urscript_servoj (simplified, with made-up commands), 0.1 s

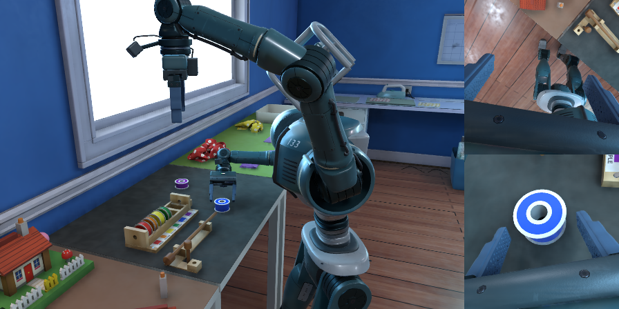R joints -22 52 24 95 106 -94 -93, 307 -388 36, 8 77 -63, 100 -10 1, 82. L joints 159 24 -137 65 -33 110 -155, 420 233 531, 0 0 -100, 0 -100 0, 110. Torso joints 481. Base. Camera 356 1055 694, -6 -95 -31, -100 7 -1
right: servoj([-0.3839, 0.9073, 0.4233, 1.6600, 1.8492, -1.6388, -1.6250])
right: rq_move(65)
left: servoj([2.7793, 0.4127, -2.3956, 1.1431, -0.5828, 1.9277, -2.6995])
left: rq_move(0)
set_torso([0.481])
set_base([0.000, 0.000, 0.0000])

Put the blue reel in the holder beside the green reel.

right: servoj([-0.3762, 0.8864, 0.3842, 1.6751, 1.8178, -1.6071, -1.6201])
set_base([0.000, 0.000, -0.0002])
